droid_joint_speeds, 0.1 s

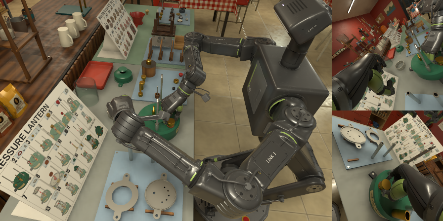R joints 82 22 -87 118 49 -75 63, 412 48 91, 2 1 -100, 81 58 2, 18, tips 14 24 124, 15 69 125, 7 45 69, -10 41 62, -21 40 56. L joints 92 53 -79 80 129 -59 -47, 563 191 246, 14 -34 -93, -37 85 -37, 28, tips 16 -17 107, 16 -76 108, 6 -44 74, -10 -40 66, -21 -39 59. Torso joints 344. Base. Camera 408 705 808, 3 -71 -71, -99 -9 5

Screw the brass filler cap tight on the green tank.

[0.00, 0.00, 0.00, -0.01, 0.00, 0.00, 0.00, 0.75, -0.005, -0.016, 0.000, 0.004, 0.019, 0.000, 0.000, 0.000, 0.000, 0.000, 0.000, 0.000, 0.000, 0.000, 0.000, 0.00, 0.00, 0.00, -0.01, 0.00, 0.00, -0.01, 0.71, 0.000, 0.000, 0.000, 0.000, 0.000, 0.000, 0.000, 0.000, 0.000, 0.000, 0.000, 0.000, 0.000, 0.000, 0.000, 0.000, 0.000, 0.000, 0.00]
